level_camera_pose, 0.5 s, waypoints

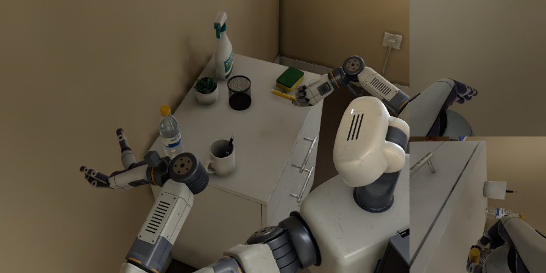R 201 1311 1240, -65 61 44, -61 -7 -79, 5, tips 15 33 124, 16 61 125, 7 44 66, -10 42 59, -22 40 54. L -315 894 720, -62 -4 78, 72 -43 55, 96, tips 15 12 123, 21 -106 124, 4 -106 125, -13 -107 122, -28 -104 102. Base. Camera 1360, -7 76 64, 100 9 0
R550828560435561544439493421005t500500500i500500500m500500500r500500500l500500500 L421724430438496578572457555096t500500500i500500500m500500500r500500500l500500500 B500500500

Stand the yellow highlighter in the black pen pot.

R550823560435561544440493421000t501506499i501496499m500500501
